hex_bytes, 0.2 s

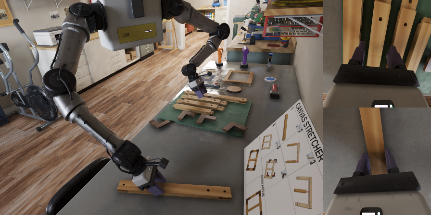R -55 591 480, 55 83 -8, -14 0 -99, 39. L 214 555 1128, 46 86 -24, -48 0 -88, 56. Camera 615, -4 49 87, 100 8 0

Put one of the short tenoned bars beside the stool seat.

800800800800800800FFF7867F98BE800800800677
